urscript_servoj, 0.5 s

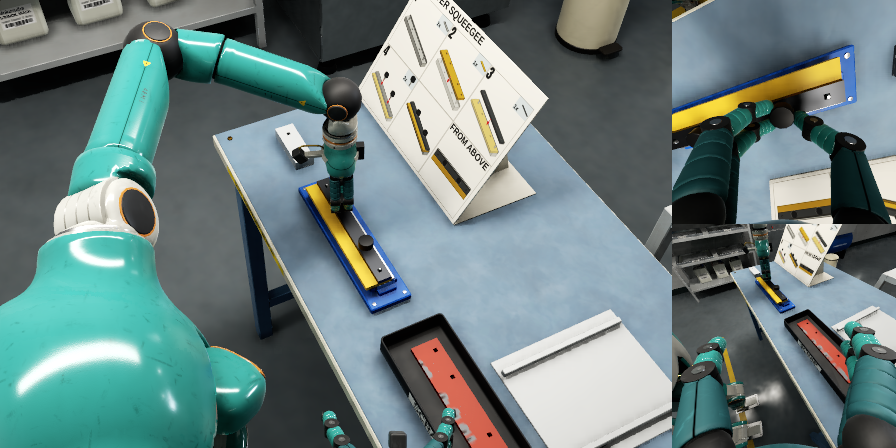R joints 30 31 -3 143 76 -82 80, 335 -46 242, 24 86 -45, 96 -26 2, 126, tips 0 -75 146, 12 74 147, -12 74 147. L joints 43 94 -47 101 -87 72 101, 396 479 70, 1 -2 -100, 16 99 -2, 19, tips 0 18 145, 12 -20 147, -12 -16 146. Torso joints 471. Base. Camera 178 -421 1120, 14 62 -77, 98 -22 1
servoj([0.5206, 0.5493, -0.0516, 2.4987, 1.3327, -1.4327, 1.3970]) # right
rq_move(0) # right
set_thumb([0.000, -0.075, 0.146]) # right
set_index([0.012, 0.074, 0.147]) # right
set_middle([-0.012, 0.074, 0.147]) # right
servoj([0.7558, 1.6420, -0.8212, 1.7589, -1.5125, 1.2483, 1.7551]) # left
rq_move(218) # left
set_thumb([0.000, 0.018, 0.145]) # left
set_index([0.012, -0.020, 0.147]) # left
set_middle([-0.012, -0.016, 0.146]) # left
set_torso([0.471])
set_base([0.000, 0.000, 0.0000])

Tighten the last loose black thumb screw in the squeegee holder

servoj([0.5219, 0.5489, -0.0534, 2.5000, 1.3306, -1.4332, 1.3992]) # right
servoj([0.7345, 1.6371, -0.7947, 1.7620, -1.5200, 1.2592, 0.5924]) # left
rq_move(248) # left
set_thumb([0.000, 0.007, 0.141]) # left
set_index([0.012, -0.009, 0.143]) # left
set_middle([-0.012, -0.008, 0.144]) # left
set_base([0.000, 0.000, 0.0002])
